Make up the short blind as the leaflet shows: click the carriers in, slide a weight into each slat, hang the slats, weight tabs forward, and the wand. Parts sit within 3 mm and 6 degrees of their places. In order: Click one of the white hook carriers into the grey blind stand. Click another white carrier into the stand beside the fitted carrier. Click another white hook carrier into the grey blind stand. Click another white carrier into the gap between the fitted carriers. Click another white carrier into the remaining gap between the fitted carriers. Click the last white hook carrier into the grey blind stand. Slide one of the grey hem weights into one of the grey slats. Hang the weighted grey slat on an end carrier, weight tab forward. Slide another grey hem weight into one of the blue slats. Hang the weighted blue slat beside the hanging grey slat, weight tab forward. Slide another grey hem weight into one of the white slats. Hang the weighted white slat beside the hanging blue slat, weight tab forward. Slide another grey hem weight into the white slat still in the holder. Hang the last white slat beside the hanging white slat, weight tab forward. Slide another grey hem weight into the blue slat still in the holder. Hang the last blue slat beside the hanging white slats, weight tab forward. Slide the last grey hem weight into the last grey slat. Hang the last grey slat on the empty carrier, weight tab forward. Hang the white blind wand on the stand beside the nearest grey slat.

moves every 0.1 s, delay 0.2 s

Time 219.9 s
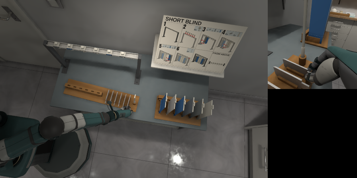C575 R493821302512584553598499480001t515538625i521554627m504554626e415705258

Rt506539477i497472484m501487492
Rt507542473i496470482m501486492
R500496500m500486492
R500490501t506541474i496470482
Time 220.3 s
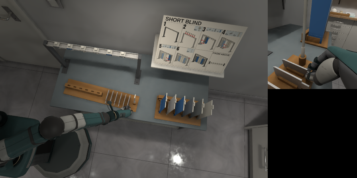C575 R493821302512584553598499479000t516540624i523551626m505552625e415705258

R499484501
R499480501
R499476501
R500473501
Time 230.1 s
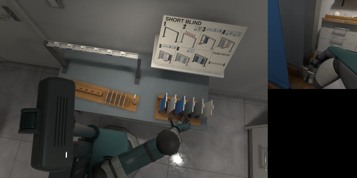C575 R589821281513581557599494486014t515532624i521562625m504561625e538695244

R503502496t499500502m500497501
R504502504500500500500t500502501i500495500m500495500
R503500509500499500500t500503500i500493500m500494500
R502500510500498500500t501508498i500495498m500498499
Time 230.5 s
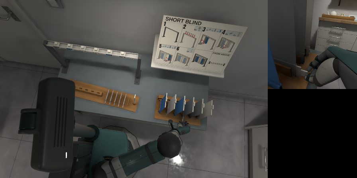C575 R589821276515581556598494482006t515536624i521557626m504557626e539695242

R502500507t503523491i499487494m500495497
R501500497500501500500t505537480i498479487m501491493
R499499488500502500500t507542474i498473484m501489493
R498500489m501489493
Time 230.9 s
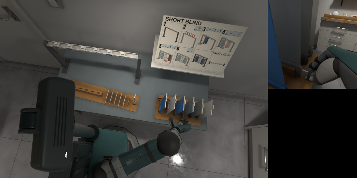C575 R590821279514581557599495484000t514541624i521551625m504550623e538696243

R499500496t507532479i498478487m500488494
hold
hold
Ri498479487
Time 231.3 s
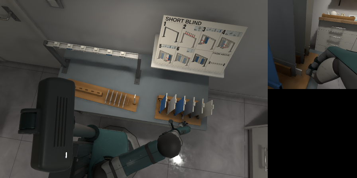C575 R590821276515581556598494482000t512550620i521545622m502550623e539695242

hold
Rt508528482i498481488m503490494
Rt506521487i499486492m503492496
R499497500501500500500t505518489i500489494m502494497
R498487500503501499500t503510494i501494498m502497499
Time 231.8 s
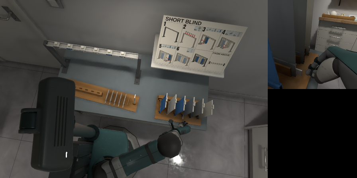C575 R590821276515581556598494482000t512551620i521545622m502550623e539695242

R498475499505502497500t502495500i503506502m501503501
R496460499508504496500t501485502i504513504m501507502
R495448500510505495500t499481503i503515504m500510502
R494440500512505495500i503513504
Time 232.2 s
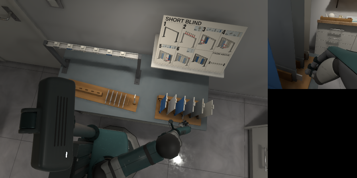C575 R589814276518578560598493480000t513549619i523548623m503552624e537691241

R494438500512505495500t500490502i501507501m500506501
R494439501512504495500t501496501i498503500
R495442501512503495500i497501499
R496451501511503495500t502500501m501500500
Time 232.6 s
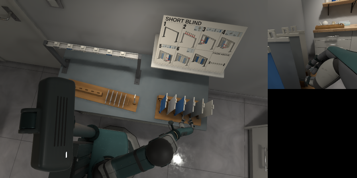C575 R587787276528565571595490471017t512531623i525562627m503562626e526675236

R496461501509502496500i499500499m501500499
R497472501506501498500
R498481501504501499500t501501500i499500499
R500491500
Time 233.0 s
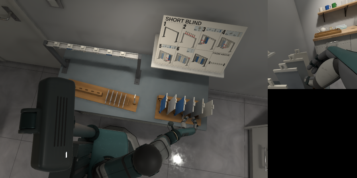C575 R586767276535552578593489466018t514530624i522563626m504563626e514664230

R501497500501500499500t501501501m500499500
hold
hold
R503505508500499500500
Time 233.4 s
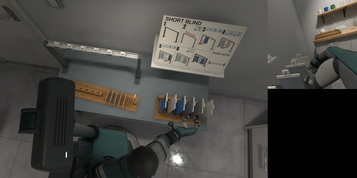C575 R586763277536550579593489465017t515531624i521563625m504563625e511661229

R506510516501498501500
R508512518501498501500
R507511516501498500500
R505509514500498500500
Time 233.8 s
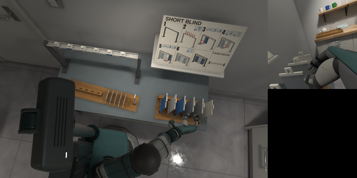C575 R588767282533549580594490467016t515531625i521563625m504562625e514665232

R505507512500498500500
R505506510
R504506509501499500500
R502503506
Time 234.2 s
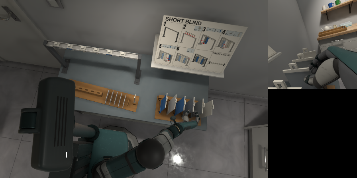C575 R590770287531549581595490469016t515531625i521563625m504562625e518668236

hold
hold
Rt500506500i500495500m500495500
hold
Rt500506500i500494500m500495500
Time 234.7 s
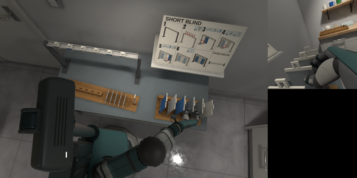C575 R590771289531548582595491470016t515531625i521563625m504562625e519669237

Rt500506500i500494500m500495500
Rt500505500i500494500m500495500
Rt500505500i500494500m500495500
R500496499t501510496i499493497m500497498
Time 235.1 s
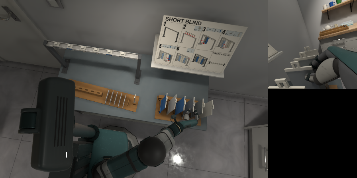C575 R590771289531548582595491470001t515539625i522555626m504555626e519669237

R500488498t503527487i498483491m501492495
R498478498t506541475i497474485m501487492
R495470499t507543472i497472483m501486492
R493470500t507541473
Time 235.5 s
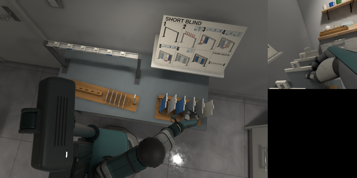C575 R591769289531548582595491470000t515542624i521552625m504553625e517668236

R492475501500499500500m502485492
R494485501
R497493501
hold
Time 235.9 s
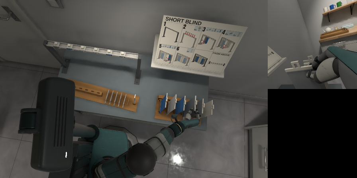C575 R587756288530548582595491471000t515544623i521552625m504553625e507659230

hold
hold
R502493491498501501500
R505487482496503501500
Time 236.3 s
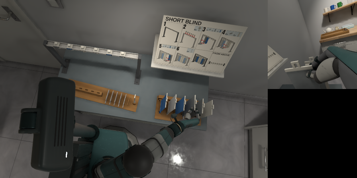C575 R587756289530548582595491471000t515544623i521552625m505553625e506659230

R506481474495504501500
R508479469494505501500
R511480466493505501500
R515483465494506501500
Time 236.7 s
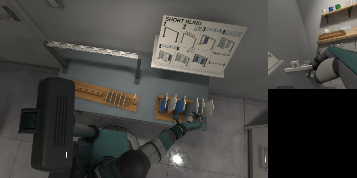C575 R589750280533553578594490467000t515544623i521552625m505553625e499654223

R523489468495506501500
R531495472497506500500
R537500477498506500500
R539504481499506500500
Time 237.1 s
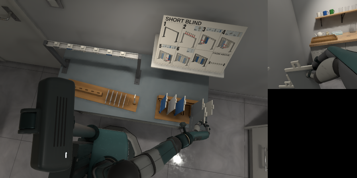C575 R596744268537560571592489462000t515544623i521552625m505553625e496653219

R540506484500505500500
R540507485501505499500
R540508485501505499500
R540508485501505500500
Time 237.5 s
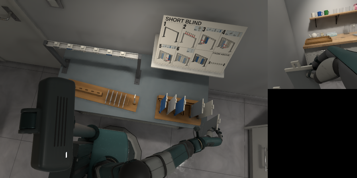C575 R615746260543561567588488454000t515544623i521552625m505553625e508658219

R540508485501504500500
R539508485501504499500t506540475i497471483m500484491
R537508485501504499500
R533506485501504499500
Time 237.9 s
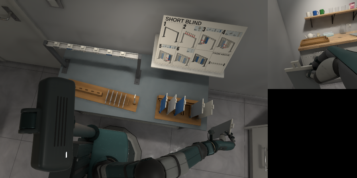C575 R632749255548560565585489448000t515544623i521552625m505553625e520665219

R524505487
R516503490500502500500
R508501494
hold
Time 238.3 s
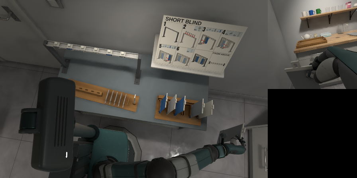C575 R645752250551559563582489444000t515543624i521552625m506553625e527671219

R500500499
hold
hold
B500500496
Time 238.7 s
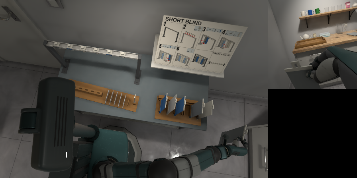C575 R646752249551559562582489443000t515543624i521552625m506553625e528671219

B500500493
B500500493
B499500497
B495500499
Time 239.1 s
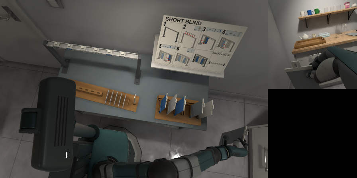C575 R646752246552559562581489442000t515543624i521552625m506553625e528671218

Rt507540475m499484490 B490500500
B486500500
B481500500
B476500500
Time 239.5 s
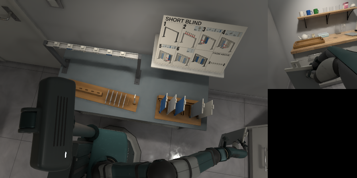C575 R645753246552559562581489442000t515543624i521552625m506553625e526671218

B472500500
B468500500
B464500500
B460500499
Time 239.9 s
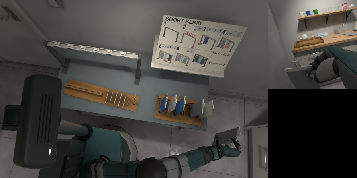C575 R635752247552559562581489442000t515543624i521552625m505553625e516671219

B456500499
B452500499
B449500499
B445500499
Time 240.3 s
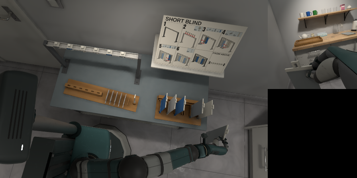C575 R619753250552559562581489442000t515543624i521552625m505553625e499671222

B442500499
B440500499
B437500499
B434500499
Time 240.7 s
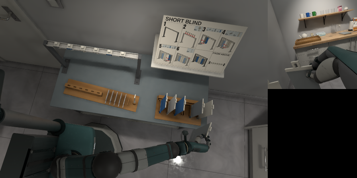C575 R592752253553559561581489442000t515543624i521552625m505553625e470671226

B432500499
B429500499
B428500499
B426500499
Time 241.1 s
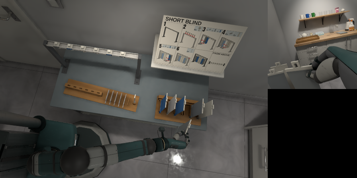C575 R564752257553559561580489442000t515543624i521552625m505553625e441671230

B426500499
B425500499
B424500499
B424500499
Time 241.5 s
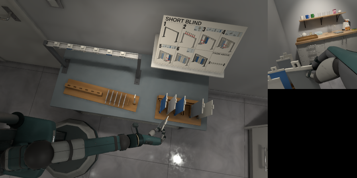C575 R537752261553559561580489441000t515543624i521552625m505553625e418671234

B424500499
B423500499
B424500499
B425500499
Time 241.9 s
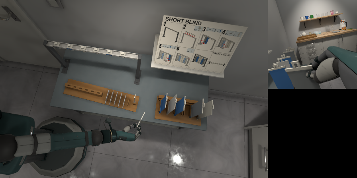C575 R505752266553559561580489441000t515543624i521552625m505553625e385671239

B427500499
B428500499
B429500499
B430500499
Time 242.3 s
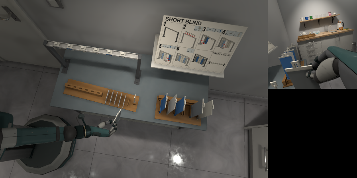C575 R469752271553559561580489441000t515543624i521552625m505553625e346671245

B433500499
B436500499
B439500499
B441500499
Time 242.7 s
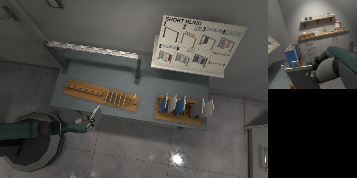C575 R443752275553559561580489441000t515543624i521552625m505553625e324671249

B443500499
Rt506539475i497471482 B447500499
B451500499
B455500500
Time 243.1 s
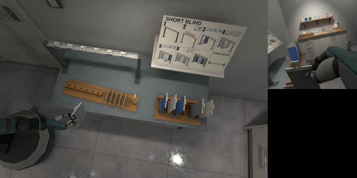C575 R418752279554559561580489441000t515543624i521552625m505553625e298671253

B459500500
B463500500
B466500499
B470500499
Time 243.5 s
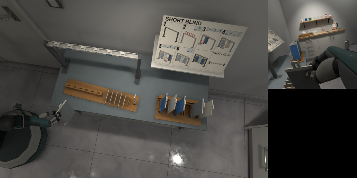C575 R398752282554559560580489440000t515543624i521552625m505553625e279671256

B475500500
B479500500
B484500500
B489500500
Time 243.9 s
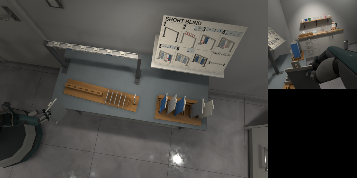C575 R385752284554559560579489440000t515543624i521552625m505553625e266671258

B493500500
B497500502
B500500510
B501500524
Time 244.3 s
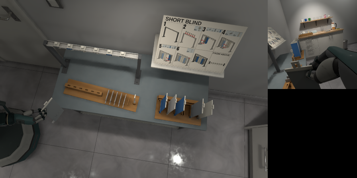C575 R380752284554559560579489440000t515543624i521552625m505553625e261671259

R500500501 B500500540
R499499502 B500500553
B500500563
R500500500 B500500569
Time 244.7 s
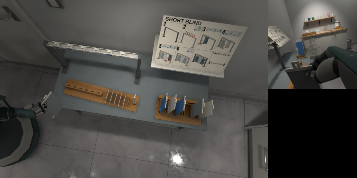C575 R378752297550559564583489445000t515543624i521552625m505553625e260671264

R500500500 B500500571
B500500571
B500500565
B500500557
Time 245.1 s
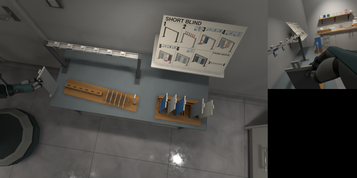C575 R363752339534559573593489466000t515543624i521552625m505553625e255671281

B500500545
B500500531
R501500499 B500500515
R502500498
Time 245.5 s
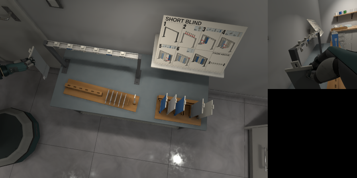C575 R349752363523559577597489480000t515543624i521552625m505553625e251671289

hold
R500500500501500500500
hold
hold
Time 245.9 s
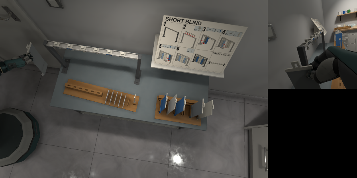C575 R346752367521559578598489482000t515543624i521552625m505553625e251671291

R507492496500501499500
R515485491500502498500
R522480486500503497500
R527479483499503496500
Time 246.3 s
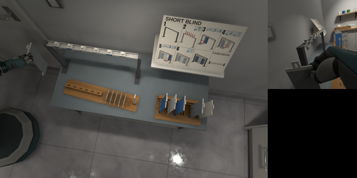C575 R347751367522558578598488481000t515543624i521552625m505553625e251671291

R532481482499504495500
R534486481500504494500
R536492481501504495500
R538498482500505495500
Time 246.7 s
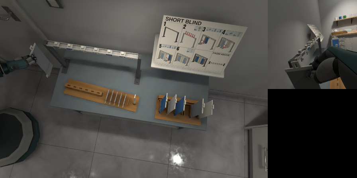C575 R359743360529558577596483477000t515543624i521552625m505553625e253671288

R539505485500504496500
R539510487501504497500
R538516491502504498500
R536520497502503499500
